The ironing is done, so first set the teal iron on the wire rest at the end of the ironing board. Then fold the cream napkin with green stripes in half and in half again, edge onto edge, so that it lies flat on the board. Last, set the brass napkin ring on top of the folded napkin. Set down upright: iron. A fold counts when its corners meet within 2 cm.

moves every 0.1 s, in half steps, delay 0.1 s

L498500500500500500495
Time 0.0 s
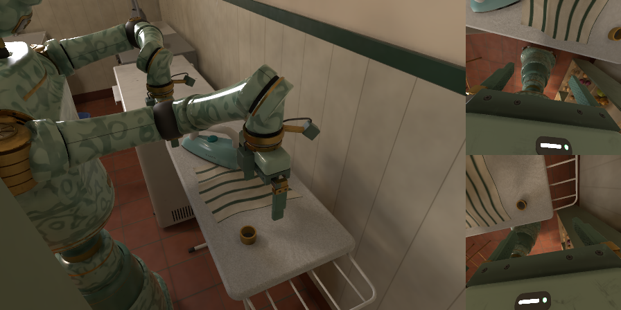C537 R506608350499600500538500407110e456586390 L447617423500600500539500408110e419562490

R508498499492496497500 L493498514500504500500
R522496503485490491500 L488498537500512500493
R535496510479486485500e495544490 L480498561500520500500
R543494513473484480500e495550486 L475498577500524500493
R547496513471482480500e495558480 L473498582500528500500
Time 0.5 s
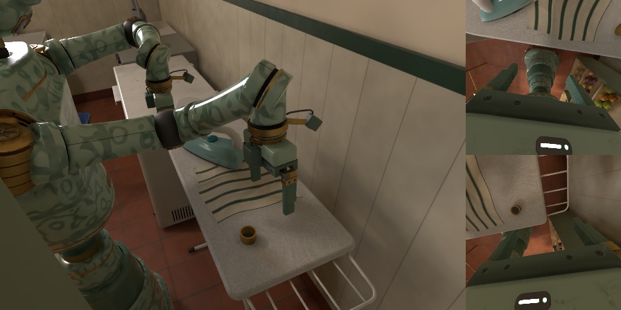C537 R511608351507599488544486411110e456591389 L444617432500600500529500404091e415563496

R547502513471480478500e496564470 L473498584500528500492
R541504511475480476500e496566464 L473498584502528500500
R535502510477478477496 L473496584502528500493
R531504510477476477500e493566453 L473498584502528502500
R531504510478476475496e491560453 L473496584500528502493
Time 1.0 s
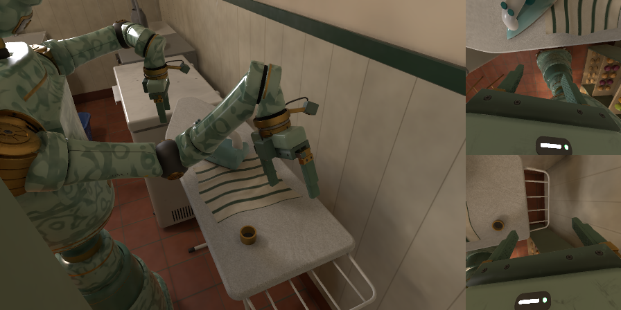C537 R522608354530590468553457427106e455607381 L437617455501600500504500400076e399568513

R533504510478476475500e491558445 L473498584500528500500
R533504512478478475500 L473498584502528500492
R533504514477478477500 L475496585502528500500
R533506514477476477496 L475496585502526500493
R533504514478476475500 L473498584500526500500
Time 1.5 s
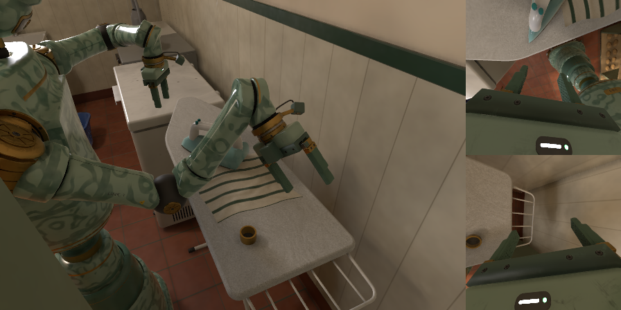C537 R531610357555573459554432451100e453621366 L430616477501600500479500402054e379572524

R533504516478476475500 L473498584502528502493e431516516
R533504516478476475500 L473498582502528502500
R533504516477476477497 L475498583502528500492
R531502516479476477500 L475498585500528500500
R531500516480476475500 L473496584500528500495
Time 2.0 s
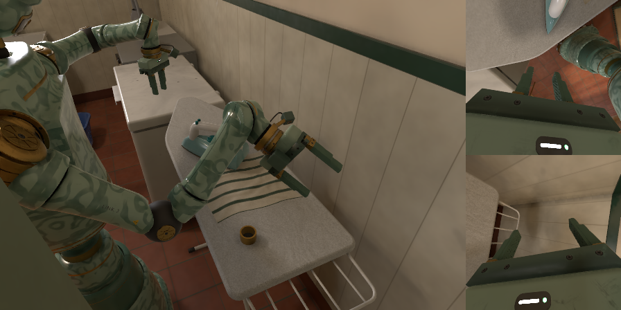C537 R540612362577550461545414478097e451629353 L424616499500600500455500411039e360575528

R531502516478478475500e491516453 L475498577502526500500
R531502518478478475496 L480498567502522500500
R533502516478476475500 L487498545502514500500
R531500518478476475500 L493498520
R529500516476478474500
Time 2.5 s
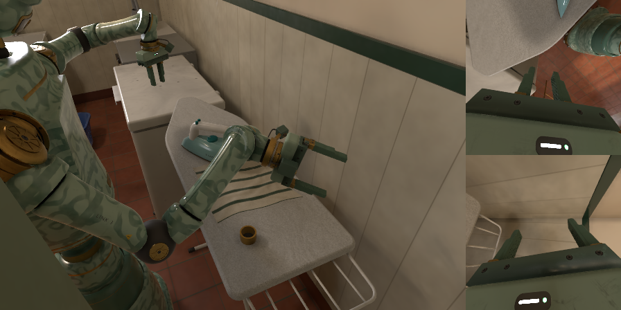C537 R548613367592525471527404505093e448633342 L419615516500600500439500420034e349575528

R529500516476478474497 L500498498500500500500
R529500516477478477500
R527500518479478477500
R519500511485484483500
R508498505493492492500
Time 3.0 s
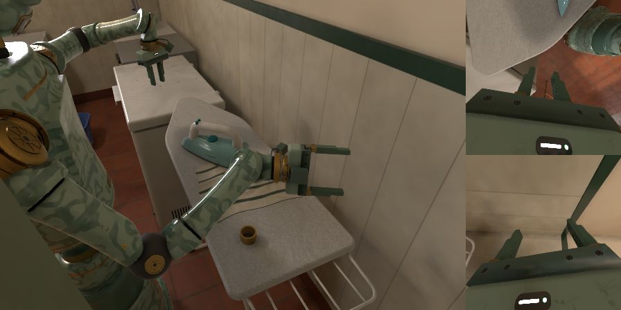C537 R556615372599500488504404528090e447633334 L419615516500600500439500421034e349575528

R502496500
L498500500
hold
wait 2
R498496498
hold
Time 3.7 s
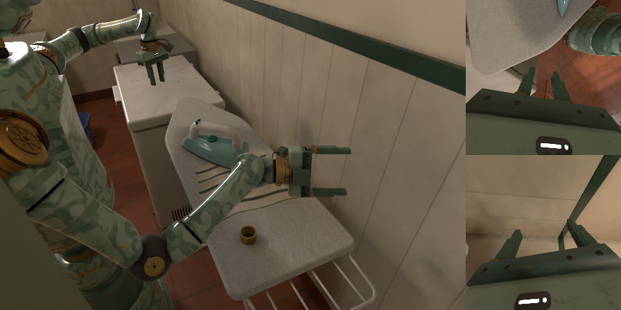C537 R556615372599498489501404529090e448633333 L418615516500600500439500421034e349575528

hold
hold
R500496502
R501490514494496498500
R502482536484490495500
R500470562473484490500
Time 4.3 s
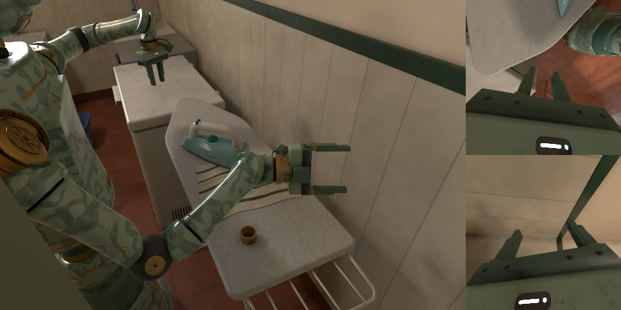C537 R556613374600497491500405532090e448633333 L418615516500600500439500421034e349575528

R498458590463476486500e517486521
R493444616453470481500e520484531
R483432639442466472500e524478538
R468424660432462462500e527472542
R448416679425460451500e529466546
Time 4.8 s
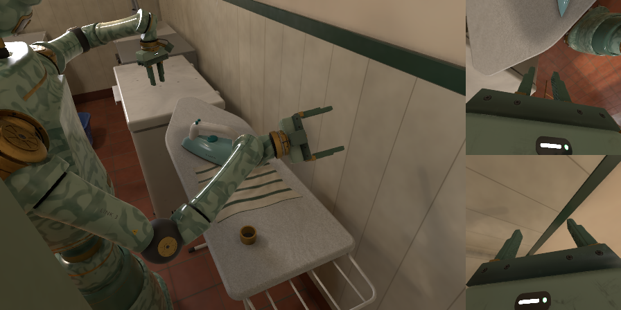C537 R555599403596482520473429565090e453629339 L418615516500600500439500421034e349575528

R425412694420458439500e531460550
R401412702417456424500e533454554
R375418704416456410500e530446556
R347430699417456394500e530438558
R326446683422456381500e526432558
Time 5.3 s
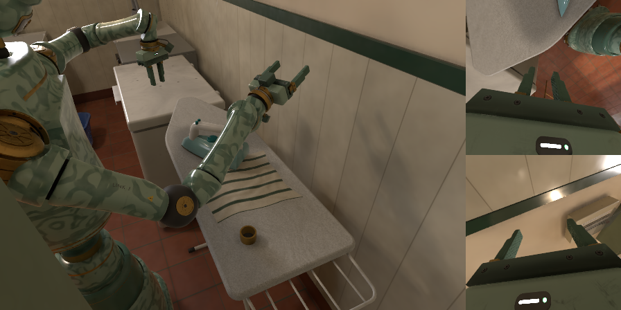C537 R531577454560465572429519568090e461618353 L419615516500600500439500421034e349575528

R311470662428456371500e522428558
R303492636437454362500e518422557
R309522606445450354500e514418555
R323544575453444351500e509416555
R345562544461438351500e501414552
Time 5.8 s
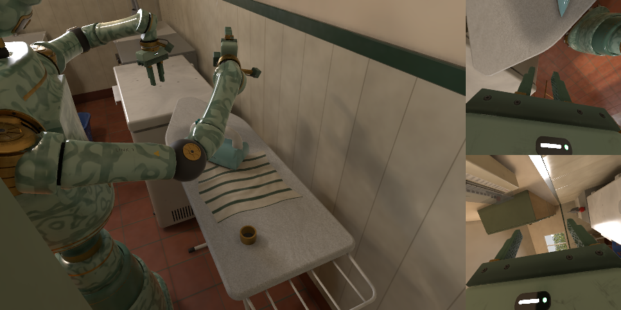C537 R483575492489491599501600509090e466599368 L418615516500600500439500421034e349575528

R375576514467434358500e497414548
R406582490471428364500e489418543
R442580470472426372500e485420541
R471570456471424384500e480424537
R497558446471426398500e478430533
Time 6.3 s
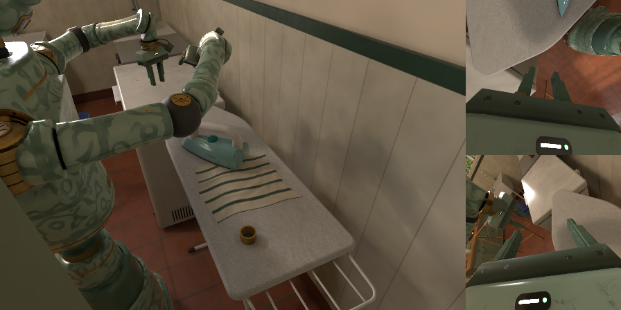C537 R458595492461556573591535522090e465578380 L418615516500600500439500421034e349575528

R518542441472428410500e478434529
R532526440471434422500e478442525
R538512442470442434500e479452521
R537502448471450446500e479460519
R535496456475458456500e481462515
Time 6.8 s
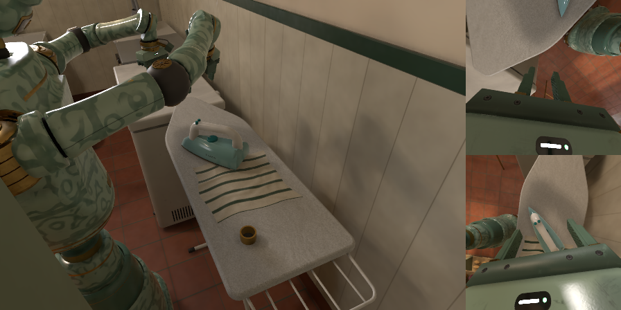C537 R465603477484593534569485571090e460563387 L418615516500600500439500421034e349575528

R530492466478468467500
R522492475483478479500
R513494485491486487500
hold
hold
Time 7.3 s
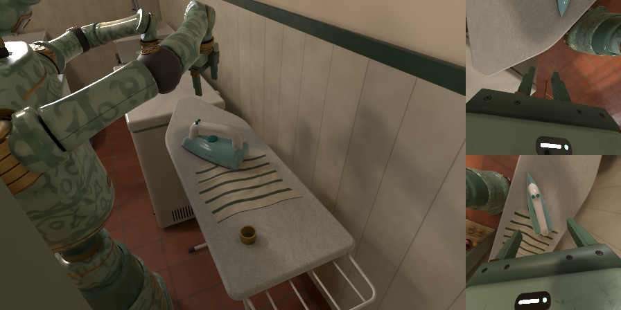C537 R471602470500598518546484587090e456556390 L418615516500600500439500421034e349575528

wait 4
R498500500
hold
hold
hold
R500504500 L500502500
R500516500e506532502 L500514500e502516502
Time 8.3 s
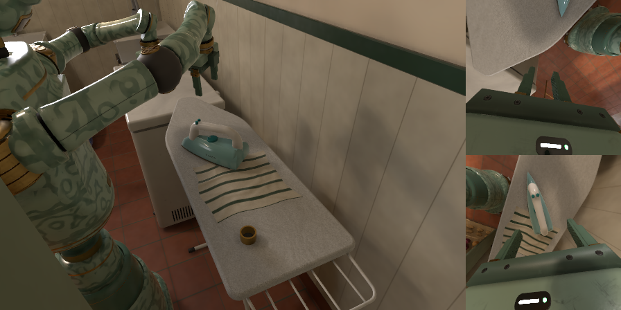C537 R471602471500598518547484587090e456556390 L418615516500600500439500421034e349575528

R500532500e512560505 L500530500e504534502
R502546498e516576503 L502546500e504544504
R504550500500500500500e514572503 L502550500e500542502
R500542498e512558503 L498542498e502538504
R498538498e512550503 L498538498e502536504
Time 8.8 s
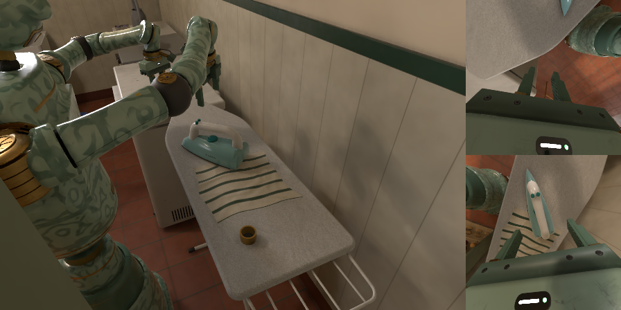C537 R471613471499598518547485587090e459571390 L419626516500600500439500421034e349583529

R500534498e512546503 L500534498e502536504
R500536500e512546503 L500534500e502536504
R498536500e512548503 L498536500e502538504
R498536498e512546503 L498536500e502538504
R498528498e512538501 L498528498e502532504
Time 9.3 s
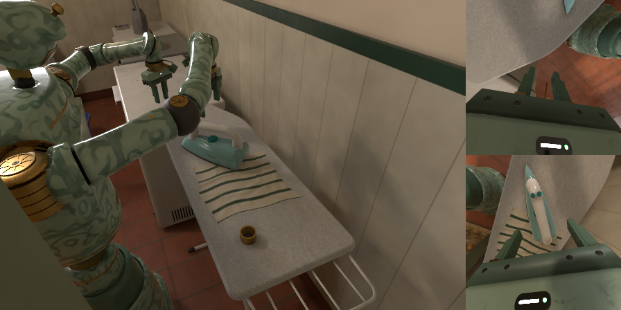C537 R471622471499598518547485587090e463584390 L419635516500600500439500420034e349593530

R498524498e512536503 L498524498e502530504
R498516498e512532503 L498518498e502530504
Le502518502
hold
hold
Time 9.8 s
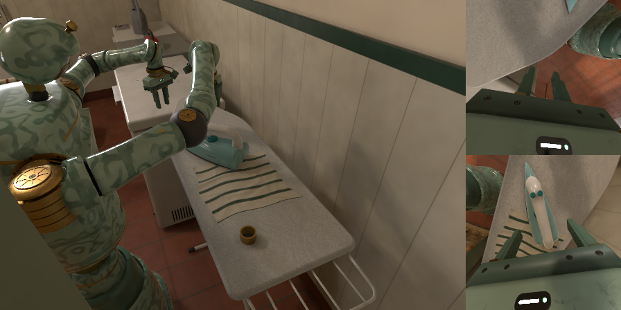C537 R471627471499598518547484587090e466592390 L419640516500600500439500421034e349600530

hold
hold
R502518502500500500492 L500500500
R500536504500500498480
R500554506
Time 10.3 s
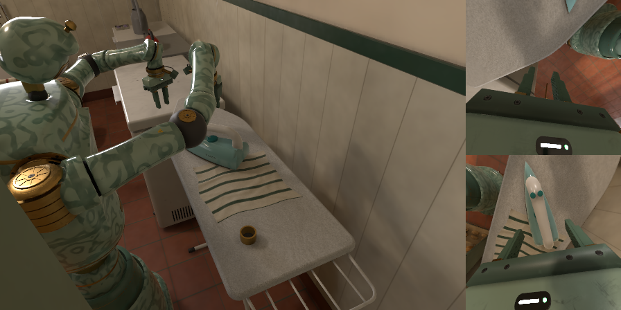C537 R471629471499598518547484587071e465593390 L419640516500600500439500421034e349600530

R501564508
R501562508498500500500
R500554506
R498544506
R498538504
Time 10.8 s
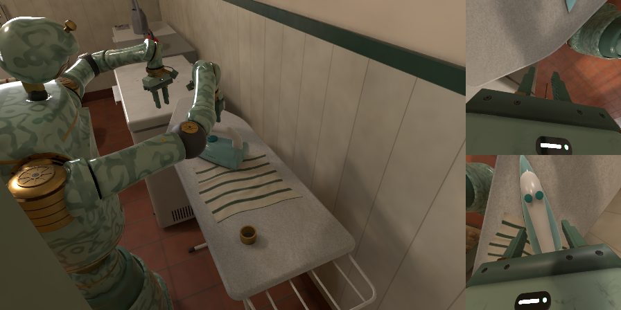C537 R471644473500599517547485587070e464601392 L419640516500600500439500421034e349600530

R500522502
hold
hold
R498498500500500500460
R498498500500500500460
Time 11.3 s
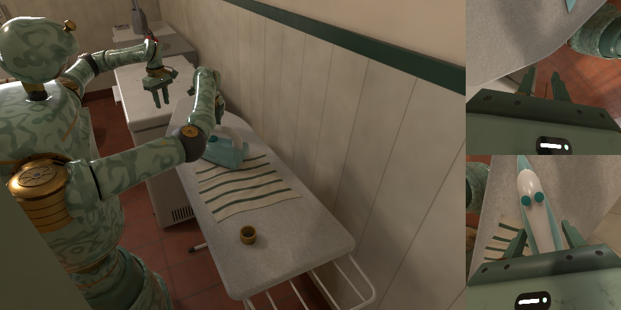C537 R471648473500599517547485587069e464604392 L419640516500600500439500421034e349600530

R500500500500500500460
R500500498502500500470
hold
hold
R500496500
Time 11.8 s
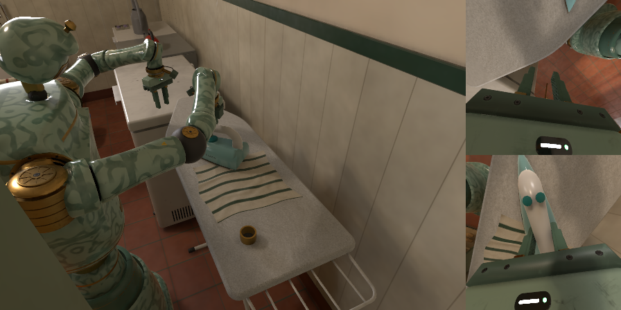C537 R471648473500598518546484587029e464605392 L418640516500600500439500420034e349600530

R500486500
R500470500
R498446500
R496430500
R496430498
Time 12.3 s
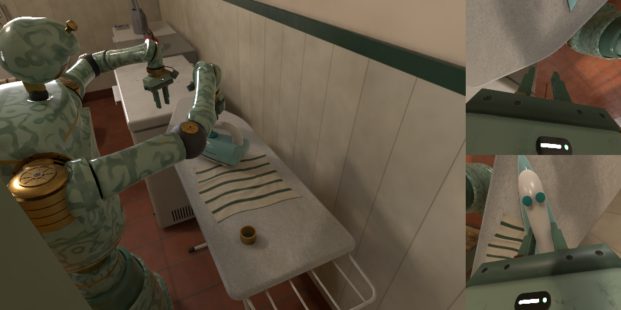C537 R471642473500599517547485587029e464602392 L419640516500600500439500421034e349600530

R500446498
R500468498
hold
R498490498
hold
R500490496
R507488482500496500500
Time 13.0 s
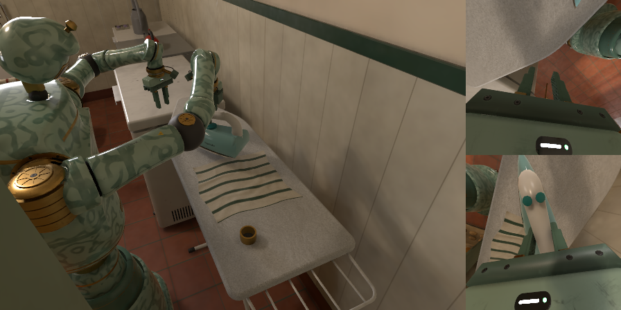C537 R471634473500598518547484587029e464596393 L419640516500600500439500421034e349600530

R516484465500494500500
R532482442500490500500
R543480423502486500500
R552482407502484500500
R553486399502482500500
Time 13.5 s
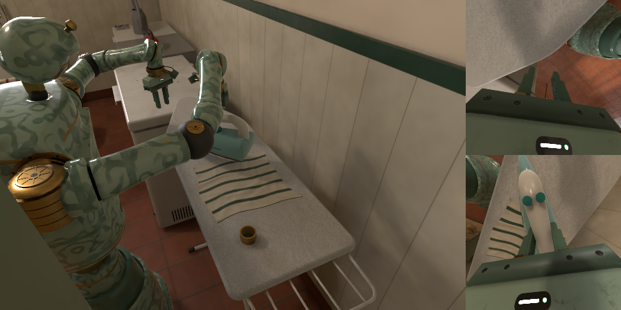C537 R477632463499599517540485590029e471597383 L419640516500600500439500421034e349600530

R553490399500480500500
R553492399500480500500
R553492399502480500500
R551494399502480498500
R551494397502480498500
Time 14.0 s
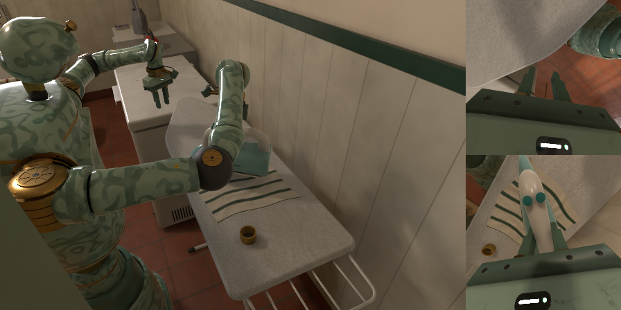C537 R491632437495599516523485596029e481601360 L419640516500600500439500421034e349600530

R551494399502482500500
R553494399502482500500
R553494399500482500500
R551494399500480500500
R551494399502482500500
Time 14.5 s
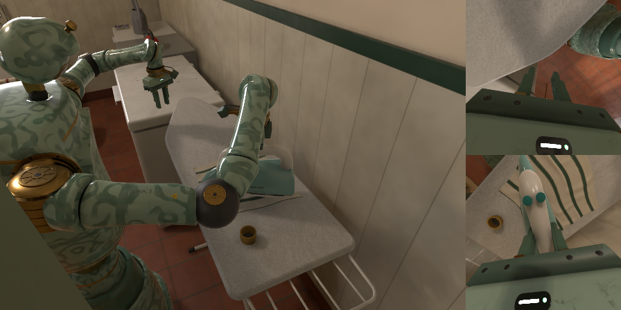C537 R505633411492599516505485599029e483604339 L419640516500600500439500421034e349600530

R553494399502482498500
R553494397500482498500
R551494399500482500500
R550492401502482500500
R550492401502482500500
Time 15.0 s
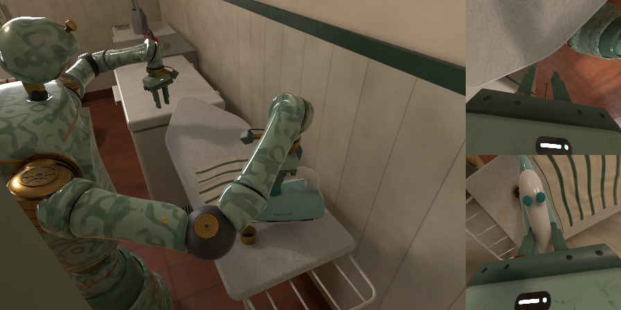C537 R519633385490598514487485598029e481605324 L419640516500600500439500421034e349600530

R550494401500482500500e490488467
R551496399500480500500e492484473
R549498399500480498500e493482478
R545506399500486500500e495484484
R540514402500490500500e495492490
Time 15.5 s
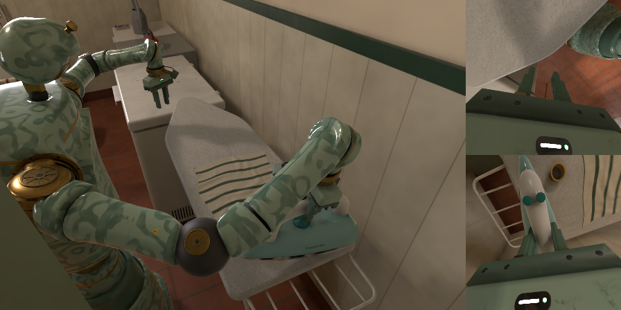C537 R532635358487598513469484594029e479603316 L419640516500600500439500421034e349600530

R532522410498492500500e498502496
R525528425498494500500e498508500
R513536453e500514502
R505538478e498518504
R498536494500500502500e498518504
